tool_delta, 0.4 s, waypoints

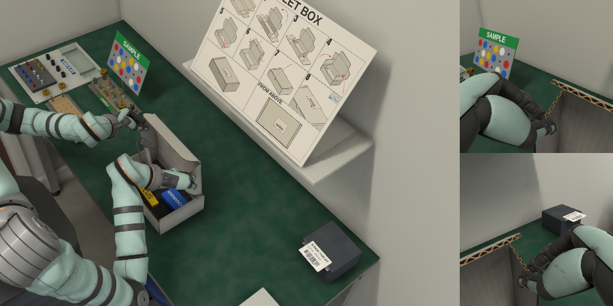R -41 1040 795, 30 70 65, 91 -2 -41, 0, tips 16 33 104, 17 44 106, 2 40 103. L -179 1041 968, 69 70 15, 19 2 -98, 0, tips 17 -33 104, 17 -44 106, 2 -40 103. Base. Camera 1216, 5 76 65, 100 -6 0

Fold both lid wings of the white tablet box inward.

R501496506501500500500t502531481i499476486m502494497 L501506506498500500500t499469482i499524486m502508496 B500500500
